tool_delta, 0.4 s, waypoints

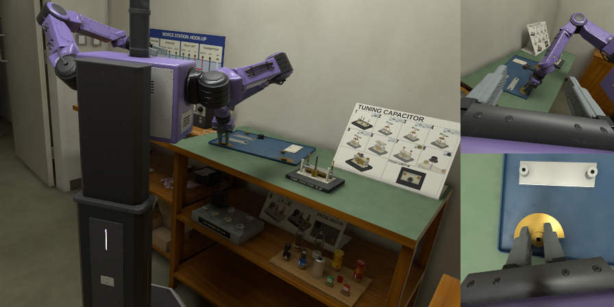R 14 487 1599, 10 91 41, 97 0 -23, 23. L -309 118 1662, 95 19 -24, -24 0 -97, 94. Base. Camera 511, 3 32 95, 100 -9 0

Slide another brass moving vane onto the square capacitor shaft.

R504524455499500502477 L500500500 B500500500
